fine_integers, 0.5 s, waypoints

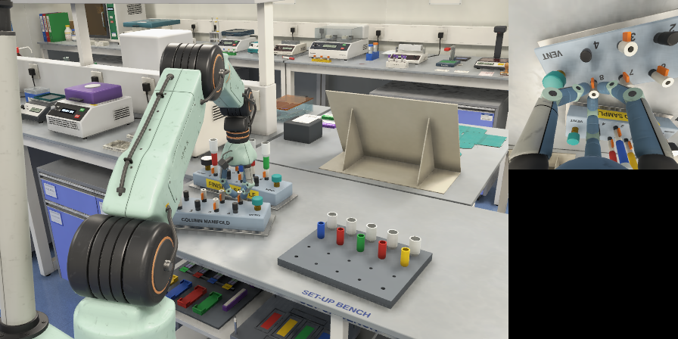R 556 254 84, 0 1 -100, 30 95 1, 13, tips 0 -14 146, 13 8 146, -12 6 146. Base. Camera -403 -520 635, 74 56 -37, 59 -81 -4
55581,25387,8449,4829,31033,155,1284,0,-1412,14575,1342,762,14627,-1240,587,14577,0,0,0

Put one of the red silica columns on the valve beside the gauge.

55584,25343,9777,4831,31036,149,1806,0,-1707,14595,1499,890,14628,-1429,757,14574,3,1,0
